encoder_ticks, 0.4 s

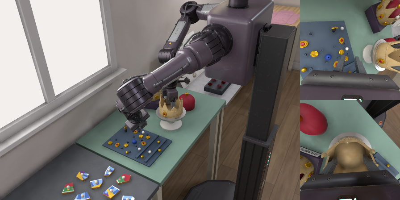R joints 86 6 -120 99 -61 -9 136, 352 7 120, 0 0 -100, -72 70 0, 80. L joints 58 67 -102 104 -27 4 -81, 405 196 94, 17 -54 -82, -35 -81 46, 31. Torso joints 858. Base. Camera -296 1084 966, 49 -68 -54, -83 -56 -5
3023,2119,682,3176,1359,1943,3595,80,2711,2812,889,3226,1745,2090,1125,31,858,0,0,2048

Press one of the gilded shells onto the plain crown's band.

3023,2119,682,3176,1359,1943,3595,82,2734,2735,908,3234,1586,1749,1570,31,858,0,0,2048
